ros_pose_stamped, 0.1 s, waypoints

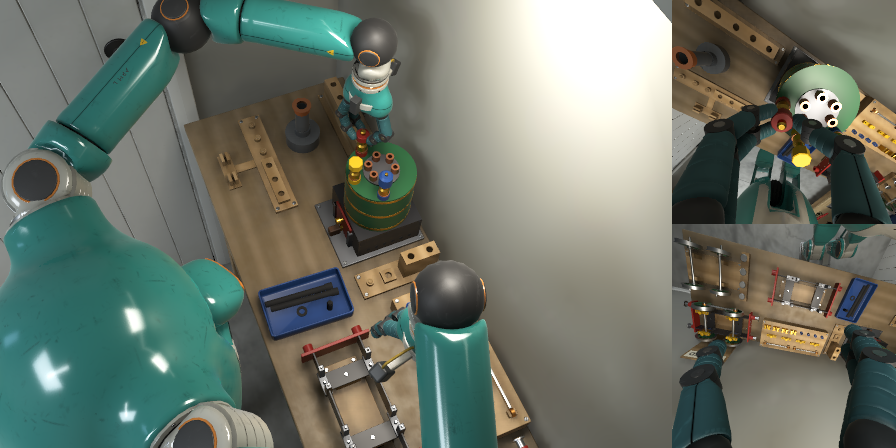R 295 -302 405, 1 -1 -100, 0 100 -1, 126, tips 0 -75 146, 12 74 147, -12 74 147. L 544 114 250, 0 1 -100, 23 -97 -1, 14, tips 0 16 145, 12 -15 146, -12 -15 146. Base. Camera 30 -445 1277, 31 38 -87, 80 -61 2
right_pose: {position: {x: 0.2950, y: -0.3025, z: 0.4046}, orientation: {x: 0.000, y: 1.000, z: -0.003, w: 0.003}}
right_gripper: {position: 0.1261}
right_thumb: {thumb_x: 0.0000, thumb_y: -0.0749, thumb_z: 0.1456}
right_index: {index_x: 0.0115, index_y: 0.0737, index_z: 0.1467}
right_middle: {middle_x: -0.0115, middle_y: 0.0737, middle_z: 0.1467}
left_pose: {position: {x: 0.5436, y: 0.1138, z: 0.2502}, orientation: {x: -0.993, y: -0.114, z: 0.000, w: 0.007}}
left_gripper: {position: 0.0142}
left_thumb: {thumb_x: 0.0000, thumb_y: 0.0162, thumb_z: 0.1450}
left_index: {index_x: 0.0115, index_y: -0.0151, index_z: 0.1462}
left_middle: {middle_x: -0.0115, middle_y: -0.0152, middle_z: 0.1462}
base: {forward: 0.0000, left: 0.0000, turn_left: 0.000}

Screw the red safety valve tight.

right_pose: {position: {x: 0.2942, y: -0.3021, z: 0.4044}, orientation: {x: 0.000, y: 1.000, z: 0.000, w: 0.002}}
right_index: {index_x: 0.0115, index_y: 0.0736, index_z: 0.1468}
right_middle: {middle_x: -0.0115, middle_y: 0.0736, middle_z: 0.1468}
left_pose: {position: {x: 0.5421, y: 0.1134, z: 0.2503}, orientation: {x: -1.000, y: 0.030, z: 0.002, w: 0.006}}
left_gripper: {position: 0.0001}
left_thumb: {thumb_x: 0.0000, thumb_y: -0.0066, thumb_z: 0.1341}
left_index: {index_x: 0.0115, index_y: 0.0017, index_z: 0.1392}
left_middle: {middle_x: -0.0115, middle_y: 0.0027, middle_z: 0.1383}
